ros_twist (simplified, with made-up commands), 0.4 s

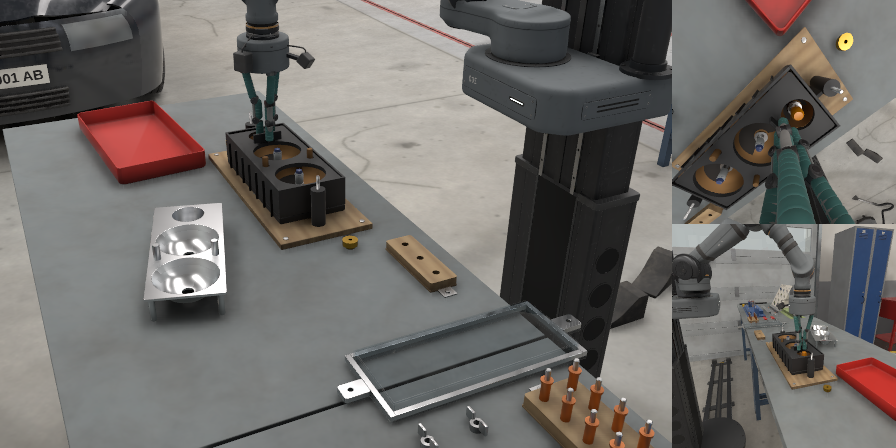R 470 -286 95, 1 0 -100, 1 -100 0, 12. Base. Camera 946 1074 667, -37 -80 -48, -91 42 0

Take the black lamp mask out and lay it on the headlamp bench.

twist: {linear: {x: 0.000, y: 0.000, z: 0.029}, angular: {x: 0.00, y: 0.00, z: 0.00}}
gripper: {position: 0.000}
cmd_vel: {linear: {x: 0.000, y: 0.000}, angular: {z: 0.000}}
